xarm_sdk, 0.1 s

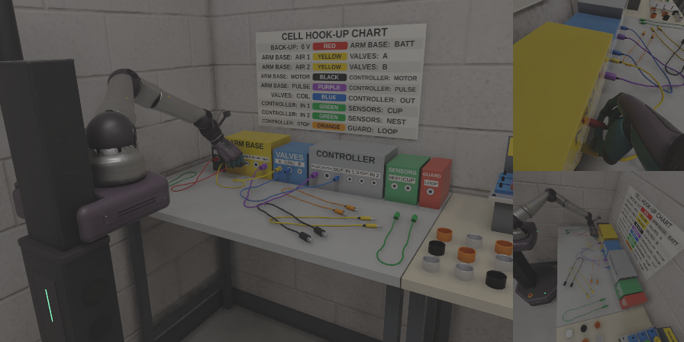R 724 141 45, 48 22 -85, -5 -96 -28, 1, tips 16 35 106, 18 57 108, 6 45 63, -10 43 56, -22 42 51. Base. Camera -545 -827 509, 79 54 -29, 56 -83 -4
arm.set_servo_cartesian([723.8, 141.3, 44.8, -161.8, -26.5, -11.1])
arm.set_gripper_position(10)
arm.move_thumb(16.1, 34.8, 105.7)
arm.move_index(18.4, 57.1, 108.3)
arm.move_middle(6.5, 44.6, 62.9)
arm.move_ring(-10.0, 43.3, 55.9)
arm.move_little(-22.0, 42.0, 50.9)
base.move(0.0, 0.0, 0.0)

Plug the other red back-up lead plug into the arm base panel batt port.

arm.set_servo_cartesian([732.6, 144.3, 46.3, -161.6, -26.9, -10.8])
arm.set_gripper_position(2)
arm.move_thumb(21.7, 56.0, 94.2)
arm.move_index(23.5, 34.9, 90.5)
arm.move_middle(6.5, 44.6, 62.8)
arm.move_ring(-10.2, 43.0, 55.8)
arm.move_little(-21.5, 41.5, 51.2)
base.move(0.2, 0.1, 0.0)
